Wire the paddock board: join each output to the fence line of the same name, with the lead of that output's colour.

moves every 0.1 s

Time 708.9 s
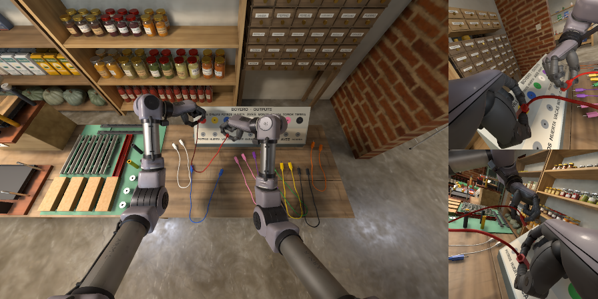C563 R500645343453588493428466561003t515532609i522555609m505545563r488543555l472540551e535635257 L471637357545589492428531438002t515466608i522443609m505455562r488457555l472460550e438626270 E500563

R500535516t504516492i499486491 L501521516498500499500t504486493i499513492
R501526515500500500500t504518491i499485490 L501516514t504484492i499514491
R500518514t505520489i499483488 L500513512t505482490i499516489
R500508509t505521488i499481487 L500508507t505481490i499517489
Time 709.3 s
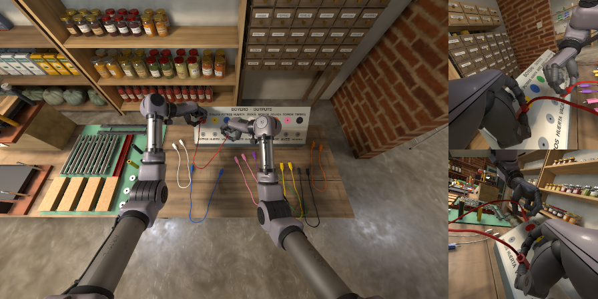C563 R500655349453588492428467561003t515532609i522555609m505545563r488543555l472540551e538633260 L471643362546588491428531438002t515466608i522443609m505455562r488457555l472460550e438621274 E500563

Lt505483491i499515490
Rt504517491i499485490 Lt504488494i499511494
Rt504512494i499489493m500500499l500501499 Lt503492496i499507496m500500499
R500500500t504510495i500491494
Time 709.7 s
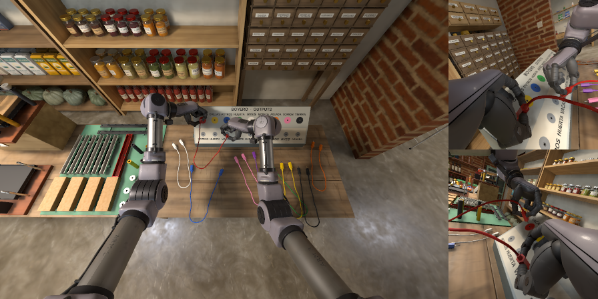C563 R500655349453588493428466561003t515532609i522555610m505545562r488543555l472541550e538633260 L471644362546589491428531438002t515466608i522443609m505455562r488457555l472460550e439621274 E500563

hold
Rt503511495i499491495m500500501l500500501 Lm500500501
hold
hold
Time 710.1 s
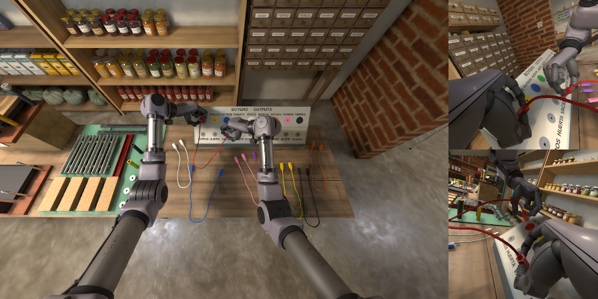C563 R500655349453588493428466561004t516531609i522555609m505545563r488543555l472541551e538633260 L471644362546589491428531438002t515466608i522443609m505455563r488457555l472460550e439621274 E500563

R499502503501499502500 L500502502
R498505506502498503500 L500504505500501500500
R499506507502498502500 L500505506
R500505506 L499505505
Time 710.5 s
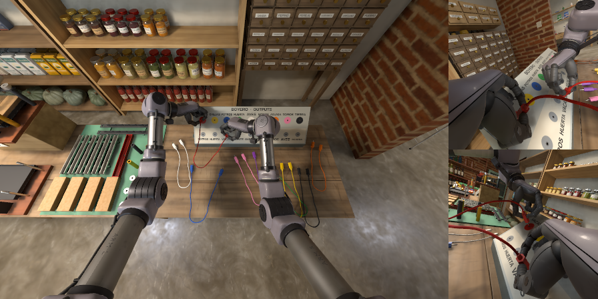C563 R500657351451587494428463558004t516531609i522555609m505545563r488543555l472541551e540632262 L471645364546588491427531439002t515466608i522443609m505455563r488457555l472460550e439619276 E500563

R500505504500500500500 L499504504
R500505503 L500504503
R500503503503501498500 L500503503503498501500
R500501502507503497500 L500502502506497503500
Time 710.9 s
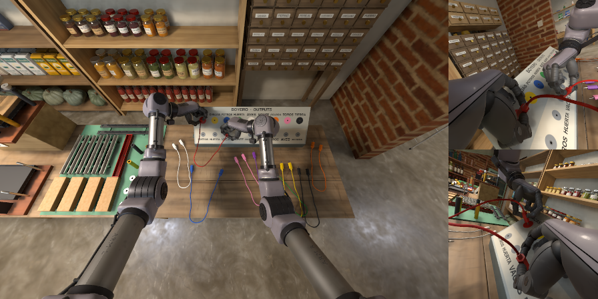C563 R500658353452588497428463558004t517531609i522555609m505545563r488543555l472541551e540632263 L471647366545589494428532438003t516466608i522443609m505455563r488457555l472460550e439619276 E500563

R500502501507504496500t502512494i499490494 L500502501507496504500
R500503502506503497500t502514493i499489493 L500502502507497504500t502490495i499509495
R500503504504502498500t502516492i499487491 L500503504504498502500t502488494i499511494
R500504504t502518491i499485490 L500503504t503486493i499513492
